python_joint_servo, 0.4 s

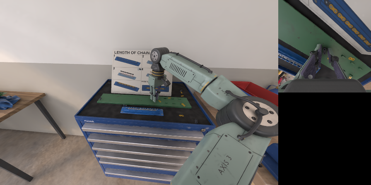R joints 60 112 -74 91 113 -104 4, 714 -89 30, 0 0 -100, 54 -84 0, 18. Torso joints 571. Base. Head 1 32. Camera 245 2 361, 84 2 -54, 2 -100 0
arm.servo_j([1.054, 1.960, -1.296, 1.593, 1.976, -1.820, 0.074])
arm.gripper.move(0.018)
torso.move(0.571)
base.move(0.000, 0.000, 0.000)
head.move(0.019, 0.565)

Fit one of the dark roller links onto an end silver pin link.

arm.gripper.move(0.000)
